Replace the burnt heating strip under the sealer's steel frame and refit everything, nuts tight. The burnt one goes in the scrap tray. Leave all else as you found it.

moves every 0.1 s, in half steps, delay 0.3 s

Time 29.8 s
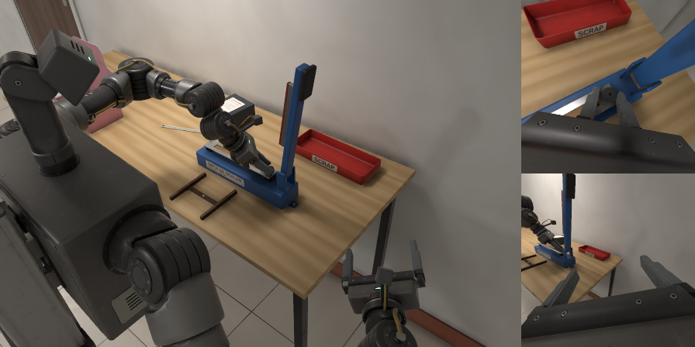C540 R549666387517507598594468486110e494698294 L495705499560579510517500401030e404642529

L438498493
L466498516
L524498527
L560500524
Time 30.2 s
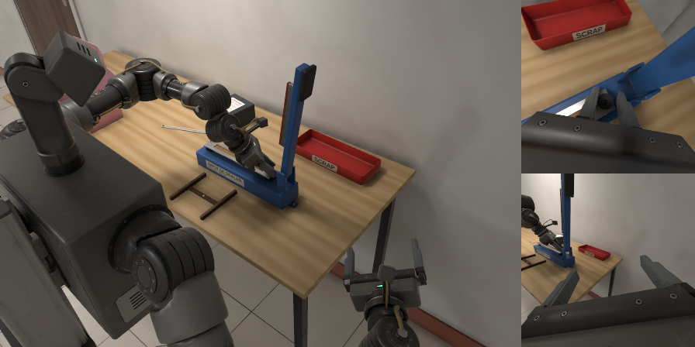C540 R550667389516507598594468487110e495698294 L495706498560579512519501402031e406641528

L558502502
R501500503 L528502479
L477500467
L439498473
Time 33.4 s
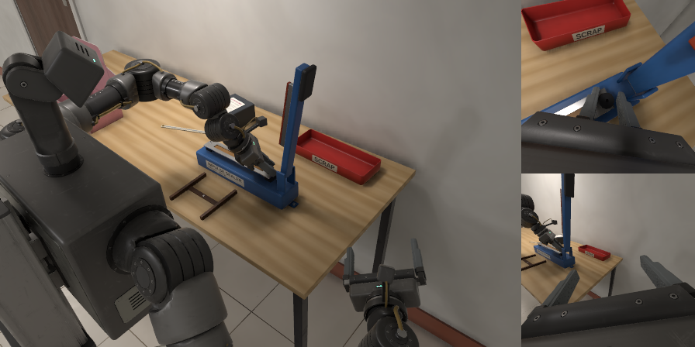C540 R549667389516507598594468487110e495698294 L495705497560579512519501402031e406642528

R501500503 L559500501
L528500479
L476498469
L440498476
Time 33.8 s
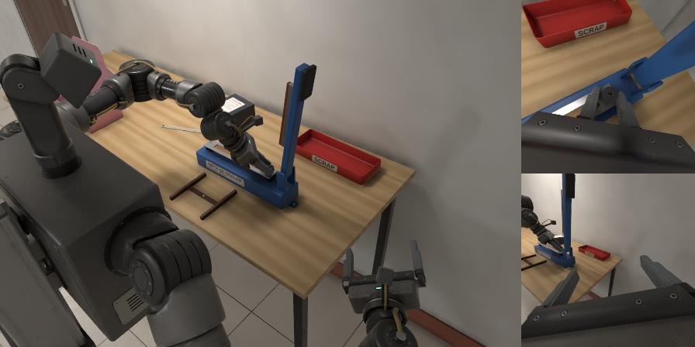C540 R549666388517507598594468486110e494698294 L496705499560579510517500402031e405643529

L440502492
L472500514
L525500525e496500503
R503502499 L561500522e527498488
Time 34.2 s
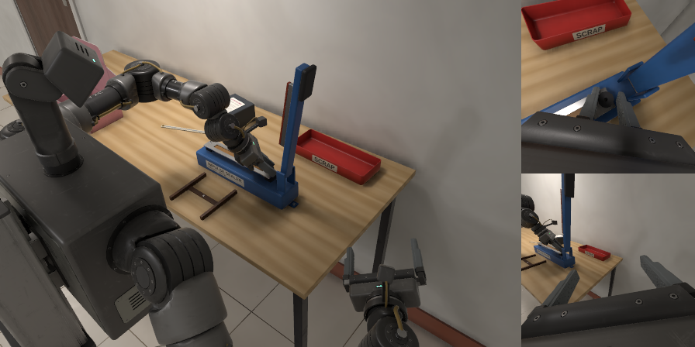C540 R549666389516507598594468487110e495698294 L494706498560579512519501402031e406643528

L556500501e541496479
R499502502 L526502482e533500482
L475500470e500498500
L440498476e472494517
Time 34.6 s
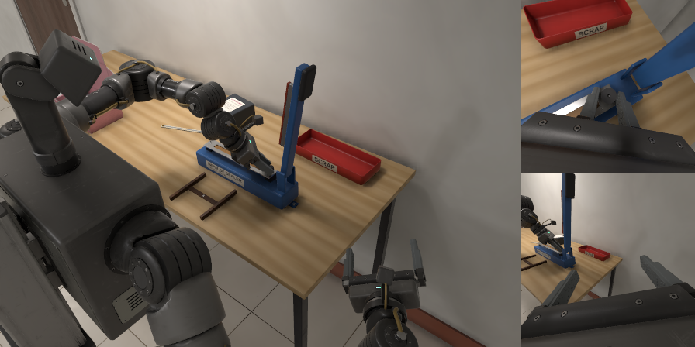C540 R549666388517507598594468487110e494697294 L494705499560579511518500402030e405643529

L440500492e461498522
L471498511
L508498518
L529502514
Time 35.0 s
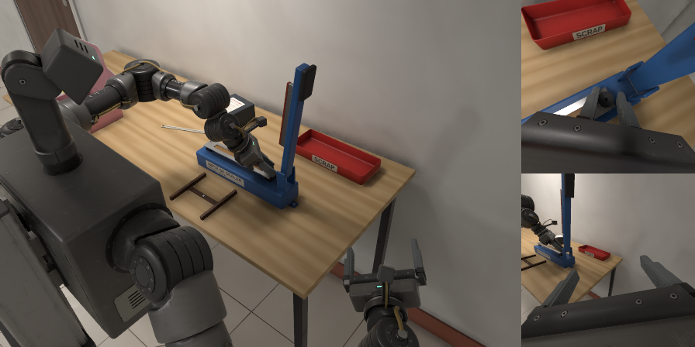C540 R549666389516507598594468487110e494698294 L494706498560579512519501402031e406642528

L530502500
L515500494
L504498493
hold
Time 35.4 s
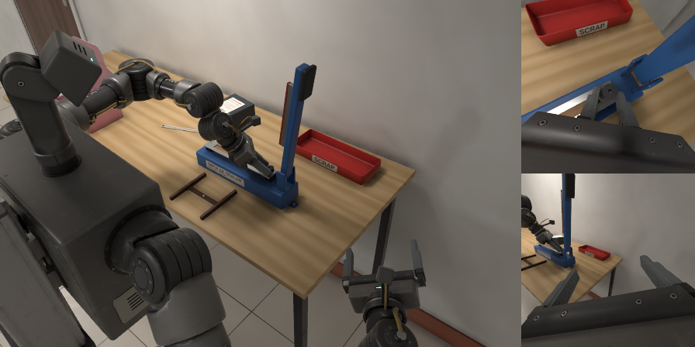C540 R549666388516507598594468487110e494698294 L493705499560579511518500402030e403643529

L499500497
hold
hold
hold
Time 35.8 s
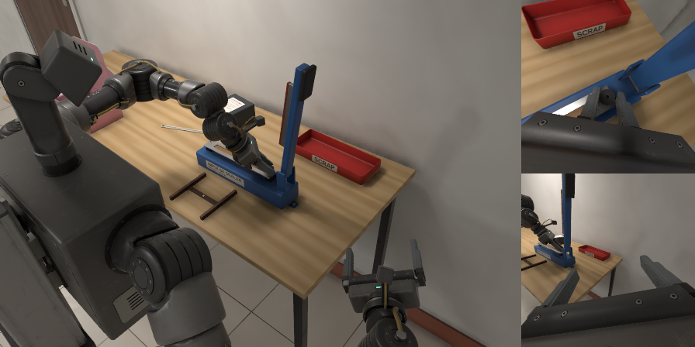C540 R549666388516507598594468487110e494698294 L495705498560579511518500402030e405643528

L500500500500500500470
hold
hold
hold
L501498498
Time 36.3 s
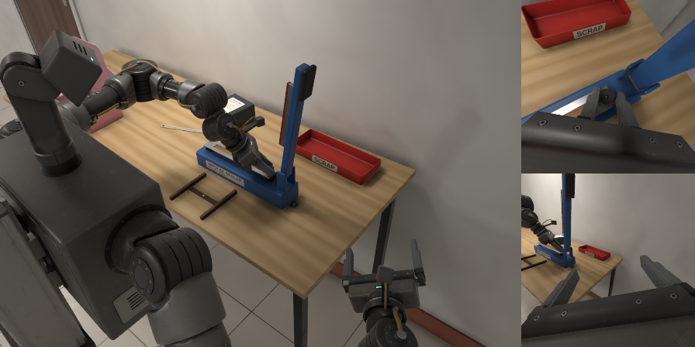C540 R549666388516507598594468487110e494698294 L495705498560579511518500402029e405643528

L501494498
L501492498
L501492498
hold
hold
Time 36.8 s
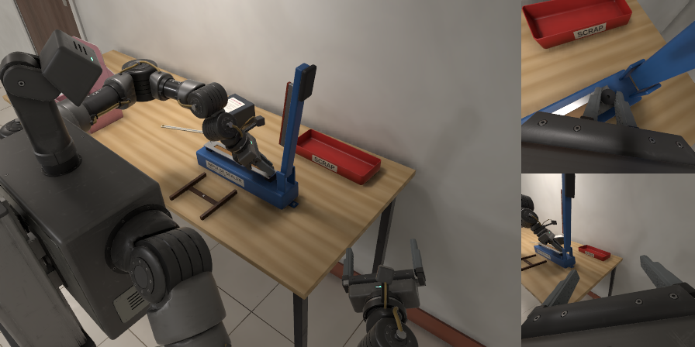C540 R549666388516507598594468487110e494698294 L495705498560580511518500402024e405642528

hold
L501488498
L498478495
L484476471
L467490443
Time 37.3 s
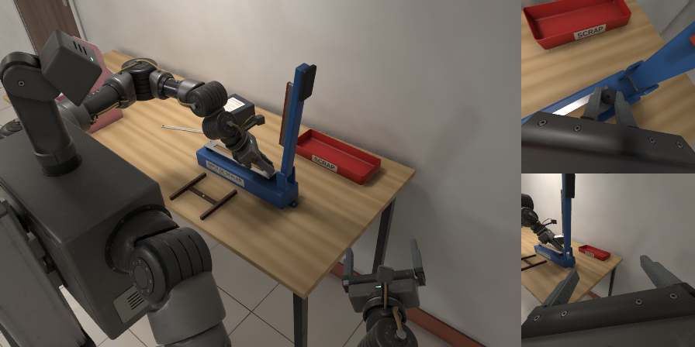C540 R549666388516507598594468487110e494698294 L495704498559580511518500402024e406642528

L461516410
L463546393
L478580394
L496598416
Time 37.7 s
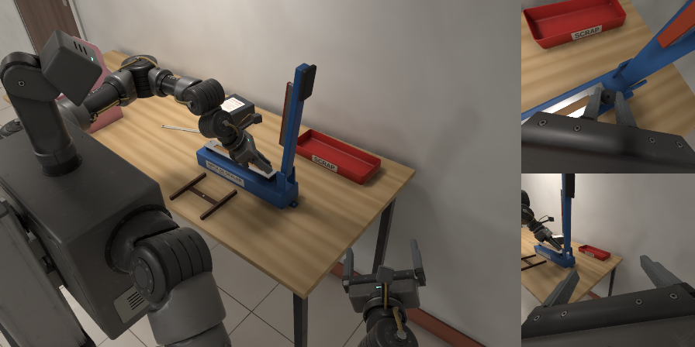C540 R549666388516507598594468487110e494698294 L492701493560579511518500402024e407639528

L514594458e525576471
L524576493e501564487
L519552511e488540500
L510534508e489526503
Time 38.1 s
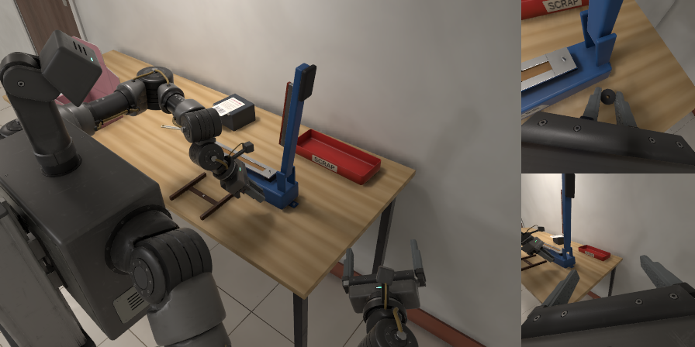C540 R549666388516507598594468487110e494698294 L488714474560579511518500402024e418648520

L503518504e492516502
L500510500
hold
hold
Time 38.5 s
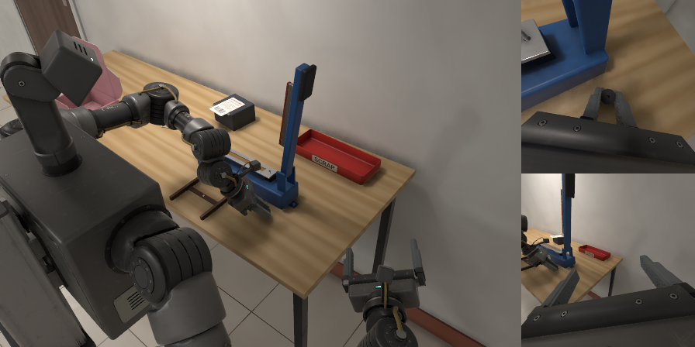C540 R549666388516507598594468487110e494698294 L491725473560580511518500402024e417657518

hold
L500500500500500500516
hold
hold
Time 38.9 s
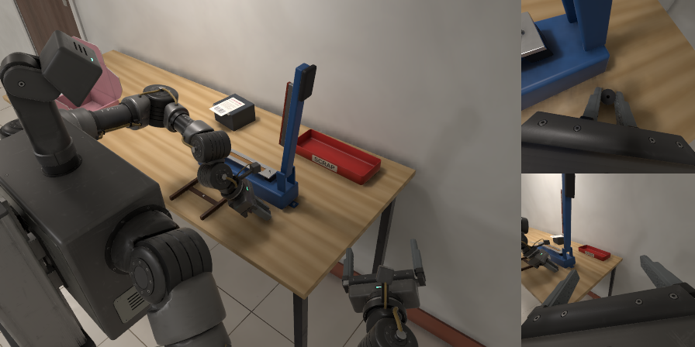C540 R549666388516507598594468487110e494698294 L491727473560579511518500402024e417658518

hold
hold
hold
L500496500
L500484500
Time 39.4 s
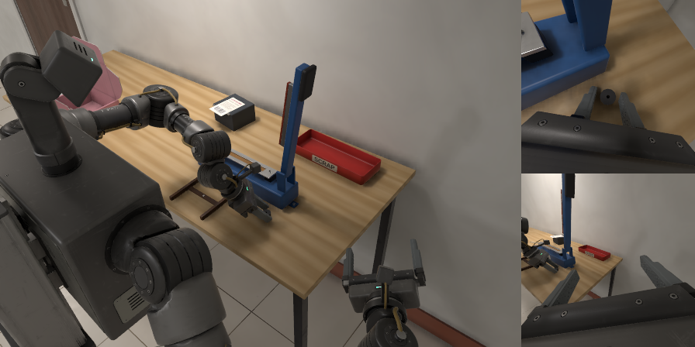C540 R549666388516507598594468487110e494698294 L491727473560579511518500402040e417658518

L496468500500502500514
L478452499500510500500
L457440504500520500500
L442432527501534503500
L439428556501546503500
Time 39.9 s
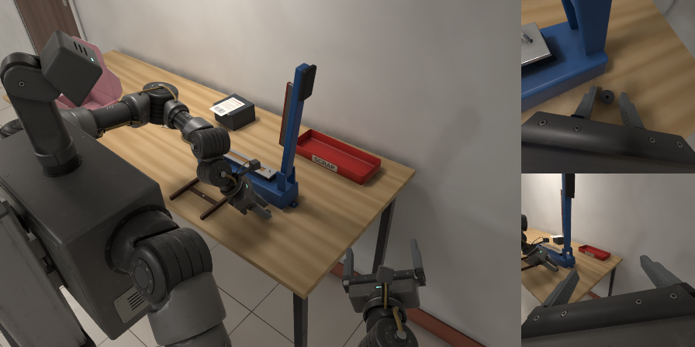C540 R549666388516507598594468487110e494698294 L491724473560579511518500402040e417656519

L446432577500556504500
L457438590500560504500
L467442596500562504500
L474444600501560503500
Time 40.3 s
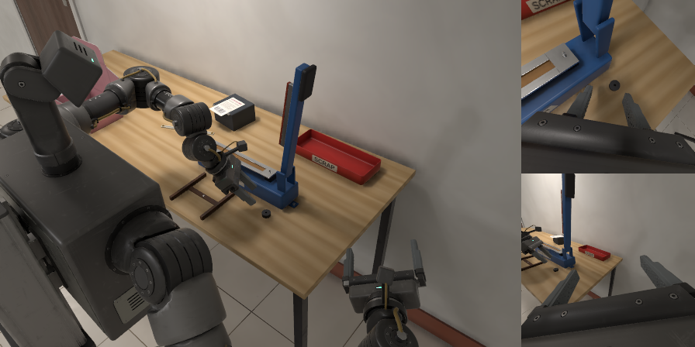C540 R549666388516507598594468487110e494698294 L481710480560580497494501400054e405648528

L483446605501558503500
L488450605501552503500
L494460588499538502500
L498470565499524502500
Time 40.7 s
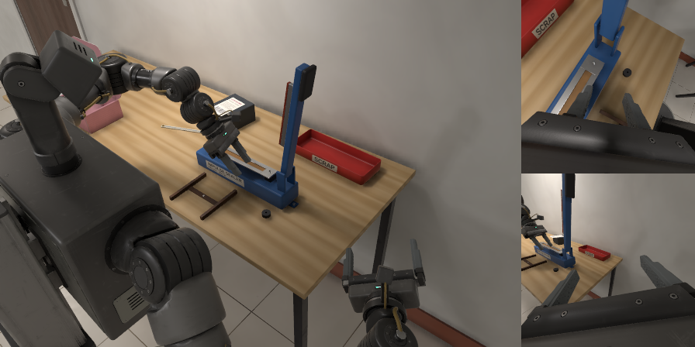C540 R549666388516507598594468487110e494698294 L475699498552582475456501410054e383641537

L500484537500512500500
hold
hold
L500500500
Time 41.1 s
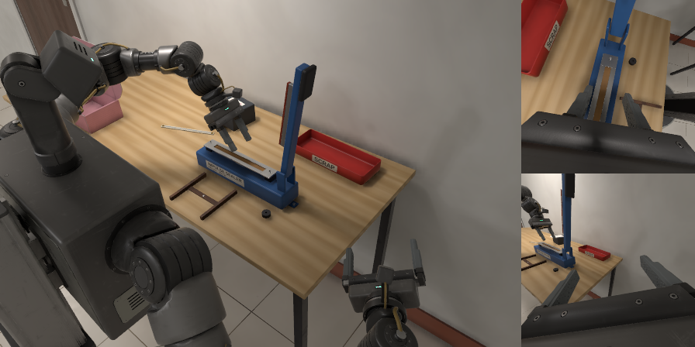C540 R549666388516507598594468487110e494698294 L474693513544582464437500422054e381633537

hold
L499508502
L495524504
L489548508
L484568512
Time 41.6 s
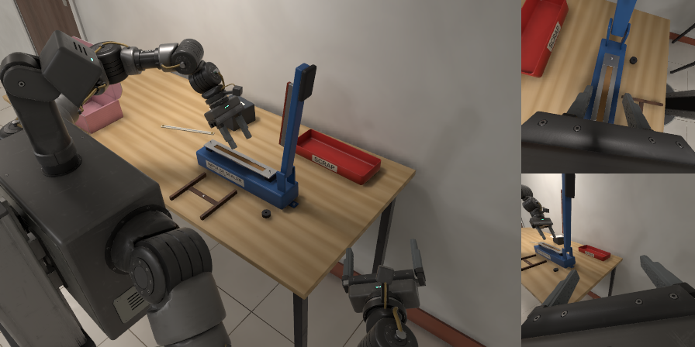C540 R549666388516507598594468487110e494698294 L474692515544582464436500424054e381632537

L484574512
L488564509e494526503
L492542507e496512503
L495524504e499508502
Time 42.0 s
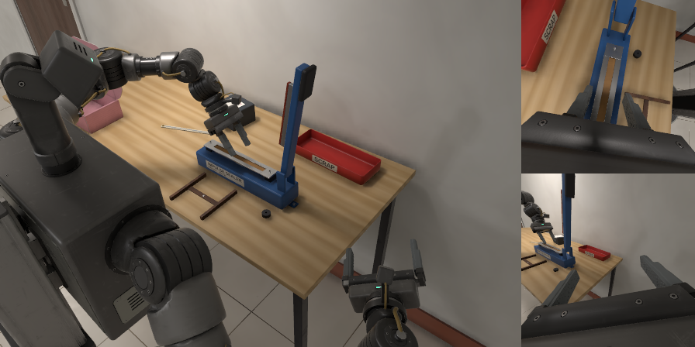C540 R549666388516507598594468487110e494698294 L472701516544582464436500423054e380636537

hold
R500500500
hold
L498500499500500500474
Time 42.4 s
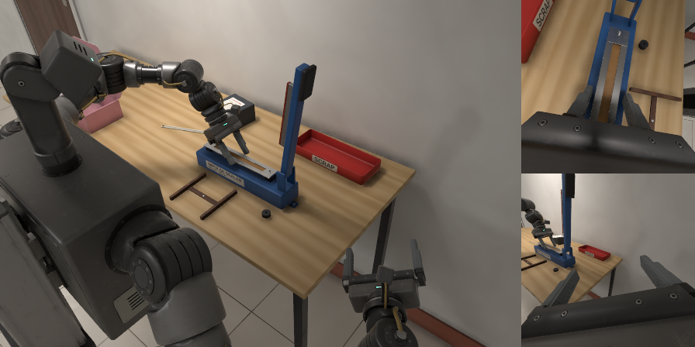C540 R549666388516507598594468487110e494698294 L470709518544582463436500424054e379640538

hold
hold
hold
hold
hold
